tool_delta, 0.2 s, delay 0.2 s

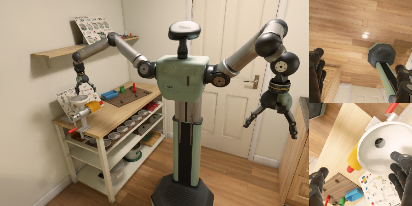R -580 543 1452, -1 98 18, -99 2 -16, 116, tips 0 -70 145, 23 62 147, 0 63 147, -23 62 147. L 400 397 598, 0 100 0, -91 0 41, 126, tips 0 76 145, 23 -74 147, 0 -74 147, -23 -74 147. Base. Camera 886, -2 42 91, 100 5 0

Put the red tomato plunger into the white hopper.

R498499499500500500472t500513500i500483500m500483500r500483500 L498499500500500500500 B500500500
